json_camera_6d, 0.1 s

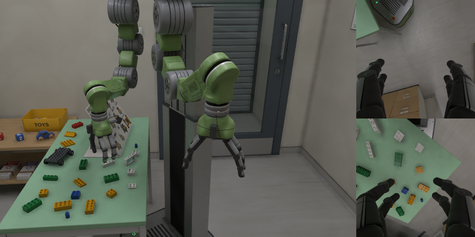R -295 137 1169, 0 92 40, 63 31 -72, 82, tips 18 -52 147, 18 45 147, -18 45 147, -18 -45 147. L 96 124 789, 0 92 39, 96 10 -25, 126, tips 18 74 147, 18 -74 147, -18 -74 147, -18 74 147. Base. Camera 1507, 0 -92 -40
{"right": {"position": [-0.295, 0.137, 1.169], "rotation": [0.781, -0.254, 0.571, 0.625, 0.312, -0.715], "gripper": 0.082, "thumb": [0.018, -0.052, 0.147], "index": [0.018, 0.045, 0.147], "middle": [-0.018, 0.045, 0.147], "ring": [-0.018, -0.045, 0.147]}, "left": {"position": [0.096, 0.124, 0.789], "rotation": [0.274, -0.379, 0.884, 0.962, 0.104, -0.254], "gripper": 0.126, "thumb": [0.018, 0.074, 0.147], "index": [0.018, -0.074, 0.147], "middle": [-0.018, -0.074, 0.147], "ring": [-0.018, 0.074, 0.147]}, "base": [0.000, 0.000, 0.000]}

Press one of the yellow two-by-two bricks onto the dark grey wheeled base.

{"right": {"position": [-0.295, 0.159, 1.174], "rotation": [0.758, -0.257, 0.599, 0.652, 0.303, -0.695], "gripper": 0.064, "thumb": [0.018, -0.043, 0.147], "index": [0.018, 0.034, 0.147], "middle": [-0.018, 0.034, 0.147], "ring": [-0.018, -0.034, 0.147]}, "left": {"position": [0.096, 0.125, 0.788], "rotation": [0.274, -0.378, 0.884, 0.962, 0.104, -0.253], "gripper": 0.126, "thumb": [0.018, 0.074, 0.147], "index": [0.018, -0.074, 0.147], "middle": [-0.018, -0.074, 0.147], "ring": [-0.018, 0.074, 0.147]}, "base": [0.000, 0.000, 0.000]}
